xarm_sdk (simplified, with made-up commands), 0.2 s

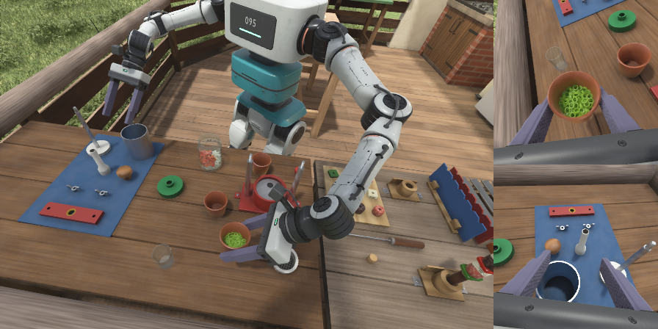R 599 -175 183, 66 24 -71, 34 -94 0, 87. L 604 406 130, 41 -56 -72, -88 -44 -15, 70. Base. Camera 764 568 670, -51 -44 -74, -70 71 6
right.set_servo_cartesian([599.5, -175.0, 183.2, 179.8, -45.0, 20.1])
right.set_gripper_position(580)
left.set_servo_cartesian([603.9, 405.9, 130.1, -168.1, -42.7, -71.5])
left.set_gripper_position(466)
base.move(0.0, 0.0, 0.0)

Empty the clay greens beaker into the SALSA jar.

right.set_servo_cartesian([599.3, -175.1, 183.2, 179.9, -45.0, 20.1])
left.set_servo_cartesian([592.9, 377.6, 172.8, -161.1, -39.3, -89.4])
left.set_gripper_position(366)
